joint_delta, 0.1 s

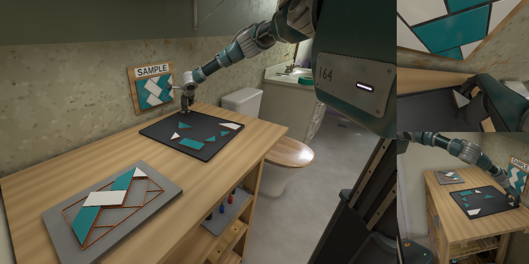R joints 24 78 -56 65 47 -46 89, 396 -704 21, 0 -1 -100, 22 -98 1, 35, tips 15 22 124, 23 72 125, 6 73 125, -10 40 65, -21 39 59. Torso joints 812. Base. Camera 294 263 424, 3 -87 -49, -100 -2 -1

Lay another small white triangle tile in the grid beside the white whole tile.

R499500500500500501500505t500497500i501502500m500502500r500499501l500501501 B500500500
